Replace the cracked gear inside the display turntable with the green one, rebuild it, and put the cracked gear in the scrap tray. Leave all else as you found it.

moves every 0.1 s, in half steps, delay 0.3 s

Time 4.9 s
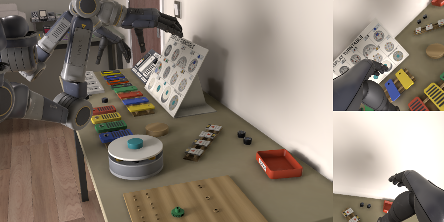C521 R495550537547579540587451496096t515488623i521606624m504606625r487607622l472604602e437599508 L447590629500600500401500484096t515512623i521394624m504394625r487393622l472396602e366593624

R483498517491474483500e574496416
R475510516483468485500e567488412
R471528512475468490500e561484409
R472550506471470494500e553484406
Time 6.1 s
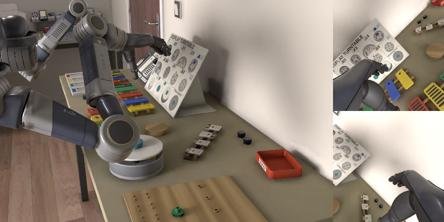C521 R484577539531591528569458560096t515488623i521606624m504606625r487607622l472604602e469593450 L447591629500600500401500484096t515512623i521394624m504394625r487393622l472396602e366593624

R476570450480496522500e494488448
R478556456481498520500e495490456
R481544463485498517500e495488466
R484532473491500513500e496492474
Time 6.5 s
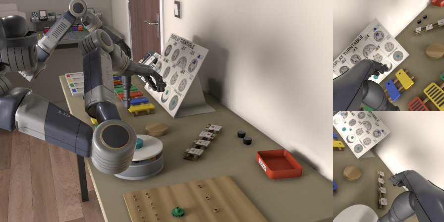C521 R479598527513599510570484569096t515488623i521606624m504606625r487607622l472604602e468590436 L447591629500600500401500484096t515512623i521394624m504394625r487393622l472396602e366593624

R491518483495500508500
R495506490
hold
hold
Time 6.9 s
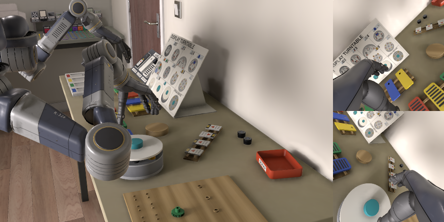C521 R474607520501600501571499571096t515488623i521606624m504606625r487607622l472604602e467589430 L447591629500600500401500484096t515512623i521394624m504394625r487393622l472396602e366593624

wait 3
R498498496
hold
hold
Rt500501500i500499500m500499500r500499500 L500498494
R498502498t500509501i500491501m500491500r500491500l500493504 L504498476498500498500
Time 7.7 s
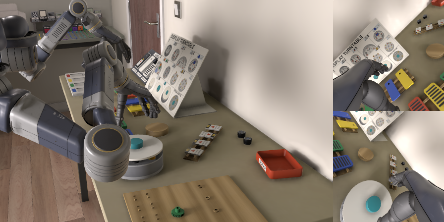C521 R474607519500600500571500571096t515488623i521606624m504606625r487607622l472604602e467589430 L447591629500600500401500484096t515512623i521394624m504394625r487393622l472396602e366593624

R498506498t500511501i500487501m500488500r500488500l500491505 L510498451494498498500
R498510496t500515501i500486501m500488500r500488500l501491504 L516498423490496499500
R498512496t500512500i500489500m500488500r500488500l501490504 L522498404488496497500e526502504
R500514498t500506501i500498500m500498500r500493500l500495502 L524498396488496497500e533498505
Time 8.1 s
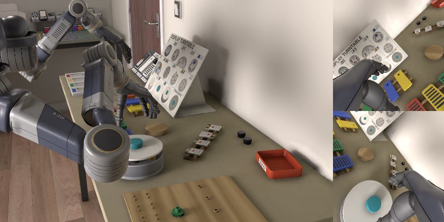C521 R474608519500600500571500571088t515495624i521597625m504599625r488599622l472599605e467590430 L448590624500600497401500484096t515512623i521394624m504394625r487393622l472396602e368594624

R498516498t501520500i500490500m500494500r500494500l500495502 L524498394488496497500e543496507
R498518498t500502500i500499500m500499500r500498500 L524500394488498497500e535482511
R498518498t500515499i500492500m500495500 L524500396486496497500e531468516
R498516498t499492499i500502500m500498500 L522498396486496497500e547470512
